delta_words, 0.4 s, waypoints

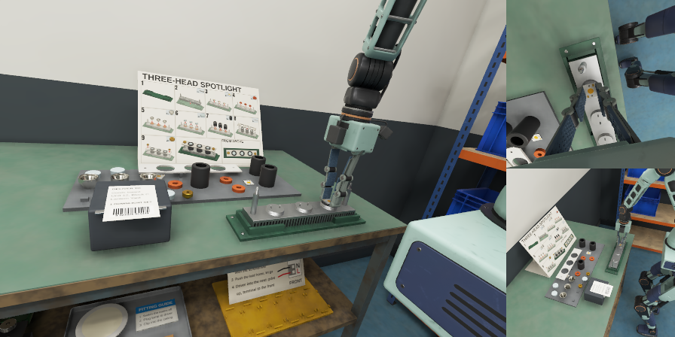R 226 228 542, -2 100 -1, 42 0 -91, 23. Base. Camera 291, 5 33 94, 99 -15 0

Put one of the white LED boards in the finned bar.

R right 0 open 15 B500500500
